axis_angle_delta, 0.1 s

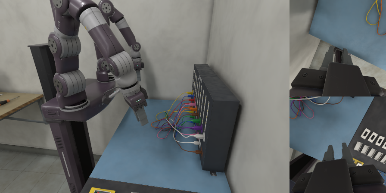R 389 -272 247, 23 16 -96, 58 -81 1, 26. L 254 291 230, 5 2 -100, 30 -95 0, 26. Base. Camera 497 -775 562, -17 90 -40, 98 17 -3

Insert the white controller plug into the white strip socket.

right position: -3.0 -1.1 0.8; rotation: -0.14 0.26 0.96 5.1
left position: 0.0 0.0 0.0; rotation: 0.16 -0.99 0.00 0.1
base: 0.0 0.0 0.0
